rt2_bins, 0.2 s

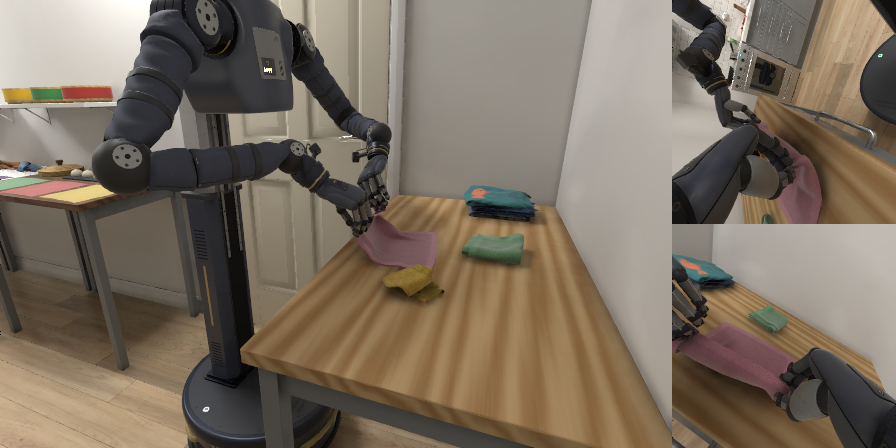R 382 -103 885, 11 25 -96, 98 11 14, 0, tips 16 42 123, 22 56 126, 4 55 124, -12 51 122, -27 52 109. L 380 96 884, 45 -16 -88, 34 94 1, 0, tips 18 -41 123, 21 -58 125, 4 -54 124, -12 -52 121, -27 -54 109. Base. Camera 650 -878 1172, -36 87 -32, 93 38 -2

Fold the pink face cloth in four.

0 129 128 128 129 129 128 255 128 128 128 128 128 128 128 128 128 128 128 128 128 128 128 129 128 128 127 129 129 255 128 128 128 128 128 128 128 128 128 128 128 128 128 128 128 128 128 128
